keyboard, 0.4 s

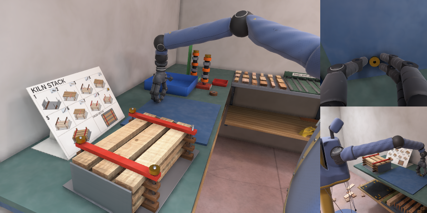R 18 486 1291, 0 100 0, -58 0 -82, 32, tips 0 -28 176, 15 26 178, -15 26 178. Base. Camera 1372, 2 39 92, 100 -5 0

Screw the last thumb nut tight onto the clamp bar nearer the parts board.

> f2 x27 thumb 0 11 -5 index 0 -7 -3 middle 0 -8 -3
